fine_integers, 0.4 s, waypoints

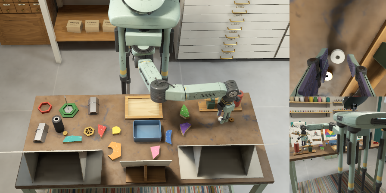R 536 456 37, 0 0 -100, -90 -44 0, 41. Base. Camera 1614 49 1551, -62 -2 -78, -4 100 1
53597,45584,3745,26684,-16558,-11,4101,0,0,0

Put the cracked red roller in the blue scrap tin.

47702,50869,16806,29423,-11028,-69,6603,-18,-3,0
